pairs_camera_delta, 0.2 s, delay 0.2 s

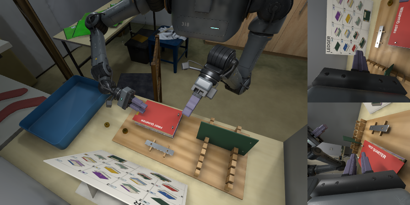R -50 28 735, 85 50 -13, -38 78 50, 19. L 116 33 539, -49 85 19, 35 -1 94, 0. Base. Camera 704, -7 -63 -77

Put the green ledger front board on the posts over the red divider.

R: position x=+52 y=+8 z=-26 rotation rx=-17.1 ry=-4.3 rz=+1.2 | L: position x=+0 y=+0 z=+0 grip=+1
